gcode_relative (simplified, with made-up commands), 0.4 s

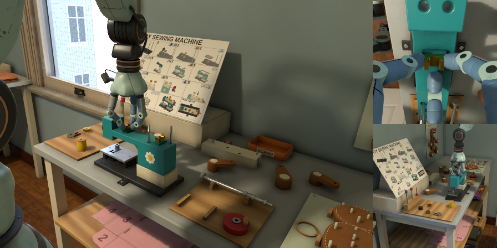R 389 115 136, 1 1 -100, 88 -47 0, 18, tips 0 -20 146, 16 9 146, -10 6 144. Base. Camera -125 -429 435, 76 53 -37, 58 -81 5

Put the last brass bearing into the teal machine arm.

G91 G1 X0.0 Y0.0 Z0.0 A0.0 B0.0 C0.0 S26.1
M100 (thumb) 1.0 -9.1 1.1
M100 (index) 8.1 8.9 2.3
M100 (middle) -4.2 2.7 0.0
